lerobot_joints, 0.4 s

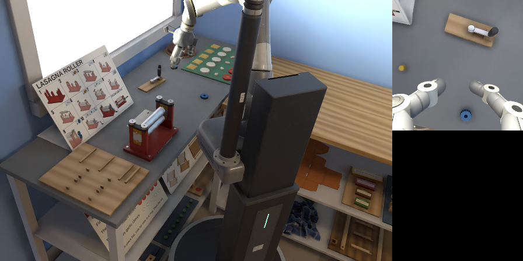R joints 22 31 31 96 -20 60 32, 650 73 1035, 9 21 -97, 75 -65 -7, 37, tips 0 -31 176, 30 125 157, 0 29 178, -30 123 158. Torso joints 777. Base. Camera -829 659 1870, 71 -35 -62, -39 -92 8
{"j1.pos": 21.6, "j2.pos": 30.7, "j3.pos": 30.5, "j4.pos": 95.7, "j5.pos": -20.2, "j6.pos": 59.5, "j7.pos": 32.4, "grip.pos": 24, "thumb_x.pos": 0.0, "thumb_y.pos": -31.1, "thumb_z.pos": 175.5, "index_x.pos": 30.3, "index_y.pos": 124.6, "index_z.pos": 156.9, "middle_x.pos": 0.0, "middle_y.pos": 29.2, "middle_z.pos": 177.9, "ring_x.pos": -30.3, "ring_y.pos": 123.2, "ring_z.pos": 158.4, "t1.pos": 777.1, "forward.pos": 0.0, "left.pos": 0.0, "turn_left.pos": 0.0}

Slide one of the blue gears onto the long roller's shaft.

{"j1.pos": 23.5, "j2.pos": 47.6, "j3.pos": 31.5, "j4.pos": 76.7, "j5.pos": -24.4, "j6.pos": 61.7, "j7.pos": 19.0, "grip.pos": 25, "thumb_x.pos": 0.0, "thumb_y.pos": -31.4, "thumb_z.pos": 175.5, "index_x.pos": 30.3, "index_y.pos": 124.3, "index_z.pos": 157.0, "middle_x.pos": 0.0, "middle_y.pos": 29.4, "middle_z.pos": 178.0, "ring_x.pos": -30.3, "ring_y.pos": 125.0, "ring_z.pos": 156.5, "t1.pos": 777.8, "forward.pos": 0.2, "left.pos": 0.0, "turn_left.pos": 0.0}
